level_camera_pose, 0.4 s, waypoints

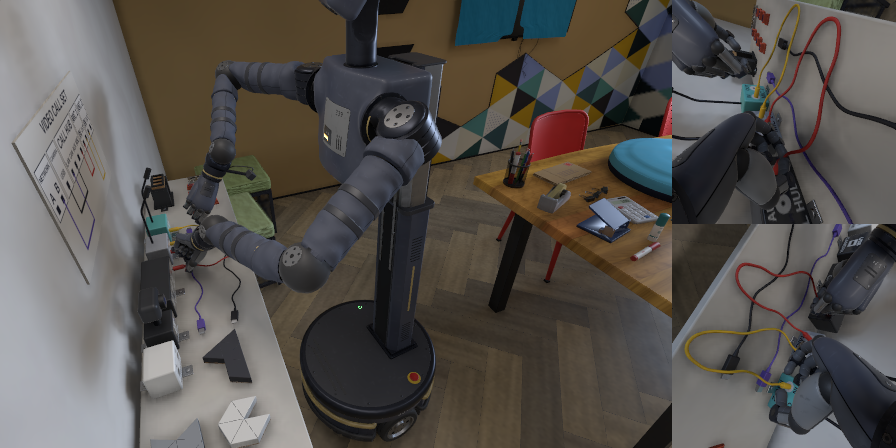R -438 633 983, -57 75 33, -4 37 -93, 11, tips 17 28 107, 17 66 108, 7 44 74, -10 40 66, -21 39 59. L -429 683 788, -54 81 -22, 38 0 -93, 0, tips 18 -38 105, 20 -52 108, 6 -44 67, -10 -40 59, -21 -39 54. Base. Camera 710, -1 57 82, 100 2 0
R390658496443575533496537407011t500500500i500500500m500500500r500500500l500500500 L393671447446581478538500407000t500500500i500500500m500500500r500500500l500500500 B500500500

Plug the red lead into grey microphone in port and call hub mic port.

Rr500500499 L390671445446581477538500408000t502484491i503516489m500500497r500499497l500499498
